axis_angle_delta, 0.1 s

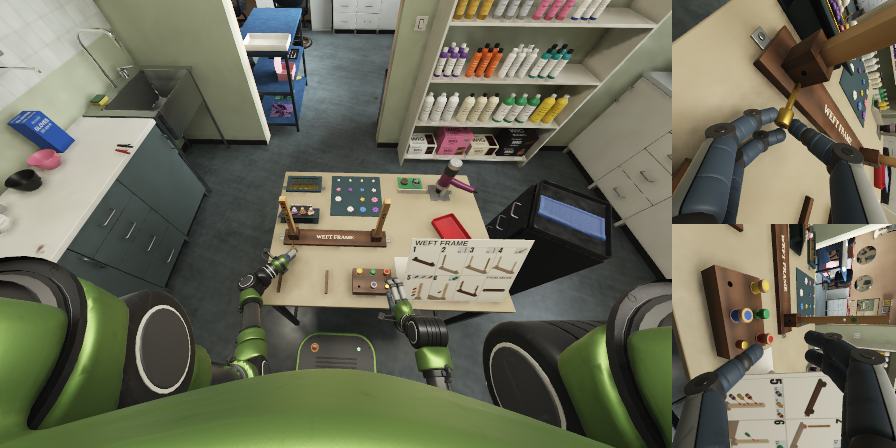R 313 -176 176, 84 20 -51, 51 4 86, 45, tips 0 -32 146, 12 30 146, -12 30 146. L 487 208 45, 70 -26 -67, 35 -69 63, 4, tips 0 12 145, 12 -14 147, -12 -4 143. Base. Camera 98 3 956, 51 2 -86, 4 -100 0

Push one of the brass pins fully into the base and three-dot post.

right position: 0.0 0.0 0.0; thumb: 0.0 0.1 0.0; index: 0.0 0.0 0.0; middle: 0.0 0.0 0.0
left position: 0.9 0.3 -0.1; rotation: 0.41 -0.36 -0.84 3.6; gripper: 0.0; thumb: 0.0 -0.7 -0.3; index: 0.0 1.3 -0.5; middle: 0.0 0.0 0.0
